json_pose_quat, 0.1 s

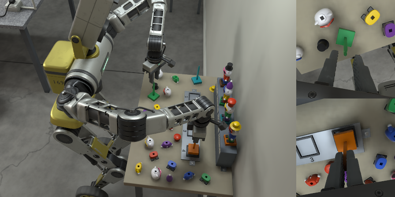R 517 -175 112, -1 0 -100, 4 -100 0, 6. L 299 113 135, 0 0 -100, -53 -85 0, 26. Base. Camera 432 -844 1110, -11 64 -76, 99 17 0
{"right": {"position": [0.517, -0.175, 0.112], "rotation": [0.001, -1.000, -0.023, 0.003], "gripper": 0.006}, "left": {"position": [0.299, 0.113, 0.135], "rotation": [0.000, -0.961, 0.278, 0.001], "gripper": 0.026}, "base": [0.000, 0.000, 0.000]}

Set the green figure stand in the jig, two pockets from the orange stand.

{"right": {"position": [0.517, -0.175, 0.111], "rotation": [0.002, -1.000, -0.023, 0.003], "gripper": 0.000}, "left": {"position": [0.299, 0.113, 0.132], "rotation": [0.001, -0.961, 0.277, 0.001]}}
